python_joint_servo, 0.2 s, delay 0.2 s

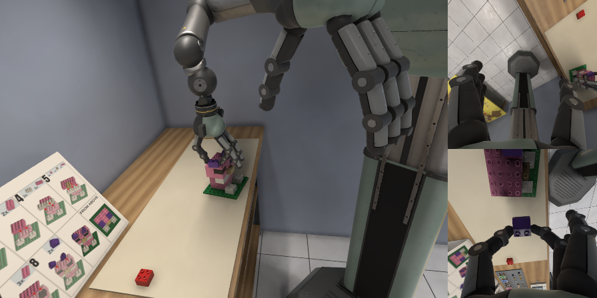R joints 79 80 -103 130 -73 -17 14, 328 -365 178, 0 0 -100, -57 82 0, 27, tips 0 -24 145, 23 79 145, 0 21 146, -23 84 143. L joints 132 19 -110 114 -68 34 -86, 440 50 453, 0 0 -100, 0 -100 0, 126, tips 0 76 145, 23 -74 147, 0 -74 147, -23 -74 147. Torso joints 885. Base. Camera 673 204 555, -50 -73 -46, -79 60 -11
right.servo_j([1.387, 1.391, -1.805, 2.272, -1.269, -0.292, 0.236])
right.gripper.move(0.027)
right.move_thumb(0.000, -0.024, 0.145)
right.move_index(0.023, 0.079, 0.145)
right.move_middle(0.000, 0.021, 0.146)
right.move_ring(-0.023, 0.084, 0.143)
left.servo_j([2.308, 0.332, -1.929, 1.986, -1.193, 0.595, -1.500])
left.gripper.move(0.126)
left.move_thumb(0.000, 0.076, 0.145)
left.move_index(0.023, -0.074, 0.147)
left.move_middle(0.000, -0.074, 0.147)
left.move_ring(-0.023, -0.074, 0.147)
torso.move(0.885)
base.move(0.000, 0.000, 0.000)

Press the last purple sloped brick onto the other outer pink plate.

right.servo_j([1.317, 1.561, -1.837, 2.267, -1.167, -0.327, 0.140])
right.gripper.move(0.012)
right.move_thumb(0.000, -0.016, 0.143)
right.move_middle(0.000, 0.009, 0.142)
right.move_ring(-0.023, 0.083, 0.143)
left.servo_j([2.307, 0.332, -1.932, 1.981, -1.193, 0.595, -1.505])
